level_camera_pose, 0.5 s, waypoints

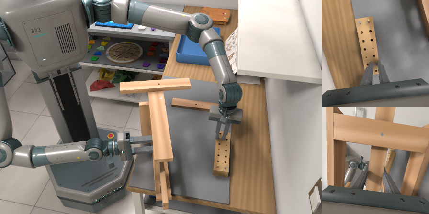R -8 869 666, 99 0 10, 0 100 0, 50. L 253 954 766, 0 100 0, -98 0 21, 18. Base. Camera 1818, -1 71 71, 100 1 0
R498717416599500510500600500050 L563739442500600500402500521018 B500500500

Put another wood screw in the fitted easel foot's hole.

R498717417599500511500600500040 L563739441500600500402500522000
